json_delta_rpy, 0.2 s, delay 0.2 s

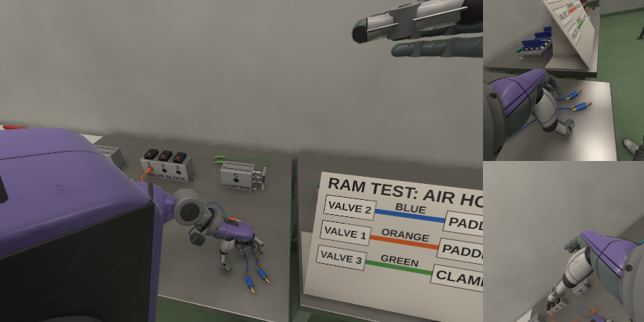R 355 101 573, 1 97 -23, 100 -1 -1, 96, tips 15 -12 123, 21 106 124, 4 106 125, -13 107 122. L 322 236 42, -16 -33 -93, -90 44 0, 41, tips 15 -8 118, 15 -86 119, 6 -43 74, -10 -40 66. Base. Head 41 38. Camera 108 57 591, 60 52 -61, 66 -75 0

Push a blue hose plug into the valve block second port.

{"left": {"position": {"x": -16.3, "y": -10.4, "z": -6.8}, "rotation": {"roll": 0.0, "pitch": -0.1, "yaw": 0.5}}}
